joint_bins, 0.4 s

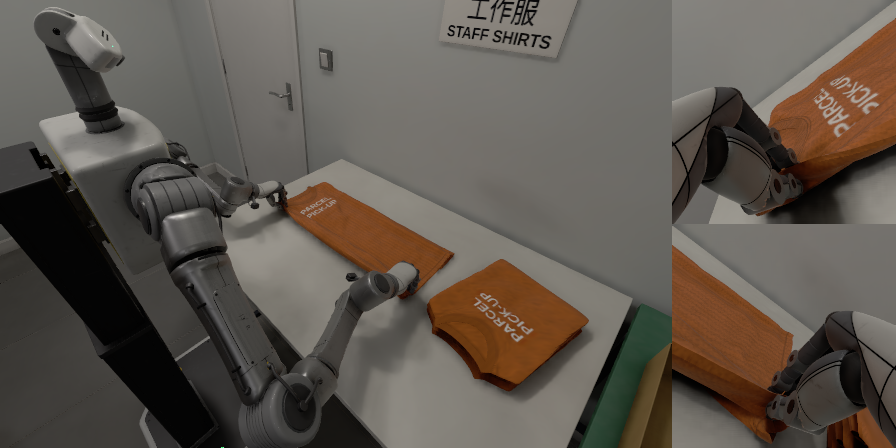R joints -13 56 -19 113 -4 -30 60, 529 -448 36, 38 0 -92, 92 0 38, 0, tips 17 40 135, 24 54 135, 7 55 137, -11 51 132. L joints 32 48 -83 121 -24 -79 99, 531 146 34, 38 0 -92, -92 0 -38, 0, tips 16 -38 135, 25 -54 136, 4 -55 136, -11 -51 132. Torso joints 764. Base. Camera -52 -774 792, 53 57 -63, 72 -70 -2

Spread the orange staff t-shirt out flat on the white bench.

120 119 134 127 117 135 126 0 128 128 128 128 128 128 128 128 128 128 128 128 123 128 126 128 118 127 131 0 128 128 128 128 128 128 128 128 128 128 128 128 128 128 128 128
